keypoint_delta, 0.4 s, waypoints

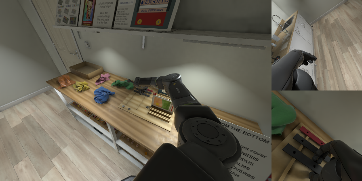R 59 599 709, 1 100 0, 49 0 87, 28, tips 15 26 124, 23 68 125, 7 68 125, -10 40 66, -21 39 60. L -473 279 -139, 0 100 0, 96 0 -29, 96, tips 15 12 123, 21 -106 124, 4 -106 125, -13 -107 122, -28 -104 102. Base. Head -43 39. Camera 623, 0 62 78, 100 0 0

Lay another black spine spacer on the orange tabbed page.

R500500500504500508495500492t500504500i500494500m500494500r500500500l500500500 B500500500 E501500
